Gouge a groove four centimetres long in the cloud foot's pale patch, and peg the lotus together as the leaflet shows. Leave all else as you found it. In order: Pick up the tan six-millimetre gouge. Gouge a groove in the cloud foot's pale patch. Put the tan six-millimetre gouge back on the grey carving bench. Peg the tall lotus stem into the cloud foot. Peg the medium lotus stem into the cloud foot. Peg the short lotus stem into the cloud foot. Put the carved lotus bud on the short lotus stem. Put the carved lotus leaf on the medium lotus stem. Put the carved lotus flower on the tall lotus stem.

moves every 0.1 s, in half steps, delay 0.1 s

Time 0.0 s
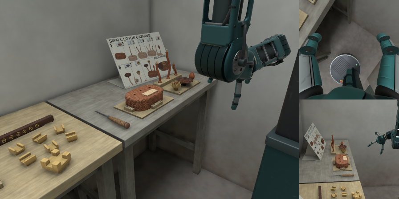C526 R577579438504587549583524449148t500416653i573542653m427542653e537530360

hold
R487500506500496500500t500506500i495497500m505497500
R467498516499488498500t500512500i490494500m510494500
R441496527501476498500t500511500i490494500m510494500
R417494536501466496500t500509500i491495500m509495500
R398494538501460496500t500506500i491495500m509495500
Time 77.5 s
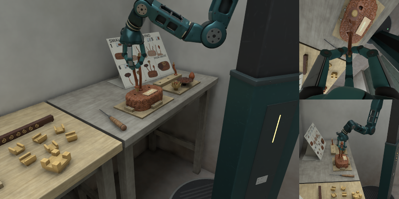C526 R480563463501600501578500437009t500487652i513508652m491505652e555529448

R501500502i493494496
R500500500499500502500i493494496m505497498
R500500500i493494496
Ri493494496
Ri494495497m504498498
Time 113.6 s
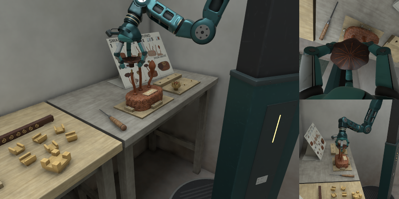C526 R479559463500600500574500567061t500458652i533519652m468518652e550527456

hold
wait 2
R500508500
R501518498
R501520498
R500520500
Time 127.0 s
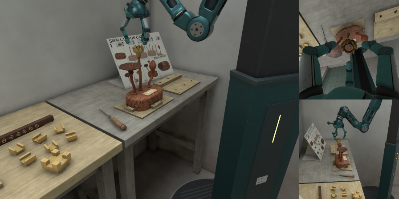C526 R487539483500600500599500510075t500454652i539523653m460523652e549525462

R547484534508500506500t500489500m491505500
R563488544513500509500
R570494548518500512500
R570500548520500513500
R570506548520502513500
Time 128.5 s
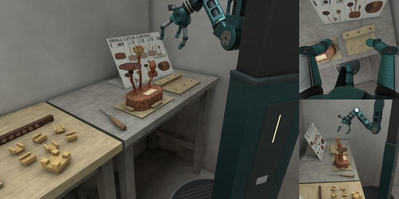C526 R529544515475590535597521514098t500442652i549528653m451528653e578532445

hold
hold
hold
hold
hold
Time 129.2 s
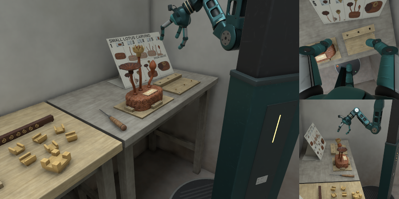C526 R529544515475591535597521514098t500442652i549528653m451528653e578532445

done
